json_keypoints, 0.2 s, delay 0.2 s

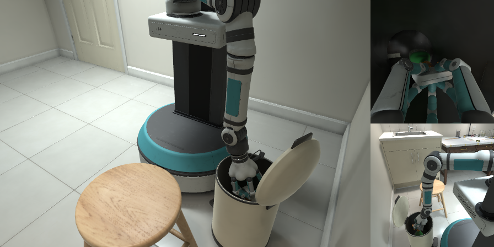R 301 439 270, 7 37 -93, 98 15 13, 21, tips 0 -27 145, 24 -10 144, 3 17 140, -7 10 138, -18 2 141. Camera 935 585 1002, -69 -46 -56, -55 83 -2
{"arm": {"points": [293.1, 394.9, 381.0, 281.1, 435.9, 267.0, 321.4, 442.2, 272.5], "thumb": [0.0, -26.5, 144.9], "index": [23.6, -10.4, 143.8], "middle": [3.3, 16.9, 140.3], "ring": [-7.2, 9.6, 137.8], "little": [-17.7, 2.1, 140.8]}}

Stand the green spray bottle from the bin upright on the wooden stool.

{"arm": {"points": [294.5, 392.3, 470.6, 287.0, 433.8, 357.5, 312.2, 439.7, 361.0], "thumb": [-1.0, -2.6, 130.9], "index": [-4.4, 8.1, 121.8], "middle": [15.8, -3.2, 134.4], "ring": [-1.2, -1.5, 128.8], "little": [-1.9, -20.7, 134.7]}}
